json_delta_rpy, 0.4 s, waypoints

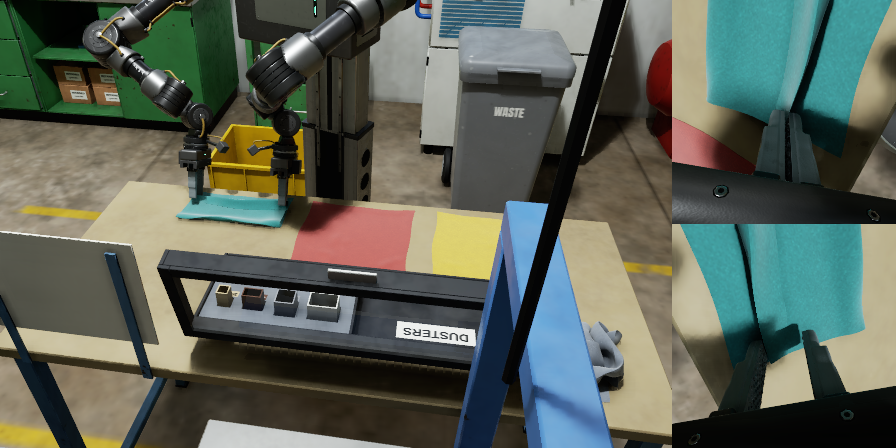R 414 -151 24, 39 15 -91, 85 31 42, 32. L 332 80 24, 39 14 -91, -86 -31 -41, 2. Base. Camera 1362 828 884, -70 -40 -60, -49 87 0

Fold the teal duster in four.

{"right": {"position": {"x": -4.8, "y": -2.3, "z": 10.8}, "grip": 0.40}, "left": {"position": {"x": -4.5, "y": -1.4, "z": 10.2}, "rotation": {"roll": 0.2, "pitch": -0.3, "yaw": 0.0}, "grip": 0.37}}
